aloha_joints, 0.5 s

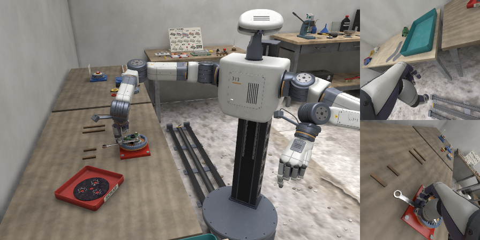R joints 96 61 -108 91 -99 109 -24, 482 -458 73, 1 6 -100, -62 -78 -5, 9, tips 14 32 125, 23 56 124, 6 56 124, -11 43 56, -22 42 51. L joints 65 70 -56 125 64 -75 43, 500 271 162, 0 0 -100, -99 17 0, 32, tips 15 -14 124, 15 -79 126, 6 -43 74, -9 -40 66, -21 -39 60. Torso joints 611. Base. Camera 1263 344 705, -77 -47 -44, -52 86 -1
[1.134, 1.223, -0.979, 2.186, 1.121, -1.317, 0.751, 0.33, 0.015, -0.014, 0.124, 0.015, -0.079, 0.126, 0.006, -0.043, 0.074, -0.009, -0.040, 0.066, -0.021, -0.039, 0.060, 1.672, 1.069, -1.881, 1.589, -1.726, 1.906, -0.416, 0.09, 0.014, 0.032, 0.125, 0.023, 0.056, 0.124, 0.006, 0.056, 0.124, -0.011, 0.043, 0.056, -0.022, 0.042, 0.051, 0.611, 0.000, 0.000, 0.000]

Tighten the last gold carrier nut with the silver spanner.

[1.129, 1.224, -0.982, 2.188, 1.115, -1.313, 0.754, 0.33, 0.015, -0.014, 0.125, 0.015, -0.079, 0.126, 0.006, -0.043, 0.074, -0.010, -0.040, 0.066, -0.021, -0.039, 0.060, 1.673, 1.010, -1.915, 1.570, -1.747, 1.941, -0.428, 0.00, 0.017, 0.055, 0.118, 0.023, 0.053, 0.123, 0.006, 0.050, 0.122, -0.010, 0.043, 0.056, -0.021, 0.042, 0.051, 0.613, 0.000, 0.000, -0.001]
